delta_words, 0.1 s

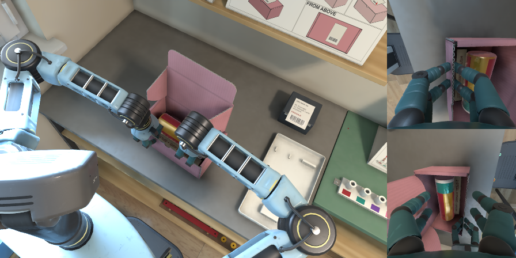R 45 765 361, 7 96 28, -56 27 -78, 75, tips 18 -46 131, 19 46 131, -19 45 131, -19 -47 131. L -99 849 434, 11 98 15, 57 -19 80, 0, tips 19 6 130, 19 -7 130, -19 -7 130, -19 6 130. Base. Camera 940, 5 88 48, 100 -5 0

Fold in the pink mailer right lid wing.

R left 7 up 5 near 17 tipnear 1 tipleft 1 open 1t500500500i500500500m500499500r500501500 L up 1 tipaway 0t500479487i500533477m500532477r500469477 B500500500
